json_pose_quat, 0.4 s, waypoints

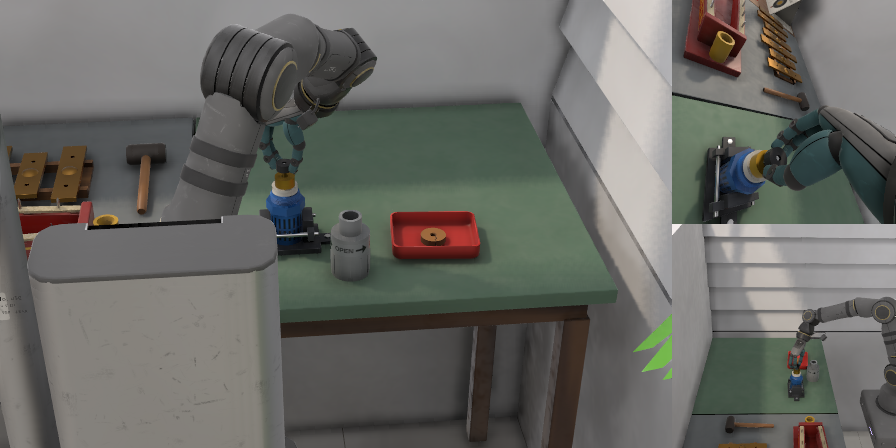R 461 -133 139, 0 0 -100, 67 75 0, 18, tips 12 22 104, 20 52 105, 5 53 105. Base. Camera -970 -88 935, 84 -7 -53, -9 -100 -1
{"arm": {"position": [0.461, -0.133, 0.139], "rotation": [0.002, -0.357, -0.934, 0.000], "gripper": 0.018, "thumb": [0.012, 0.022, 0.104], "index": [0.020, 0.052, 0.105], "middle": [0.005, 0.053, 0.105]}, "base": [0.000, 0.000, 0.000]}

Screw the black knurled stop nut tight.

{"arm": {"position": [0.461, -0.134, 0.138], "rotation": [0.001, -0.744, -0.668, 0.002], "gripper": 0.002, "thumb": [0.014, 0.038, 0.099], "index": [0.018, 0.047, 0.103], "middle": [0.005, 0.047, 0.103]}}
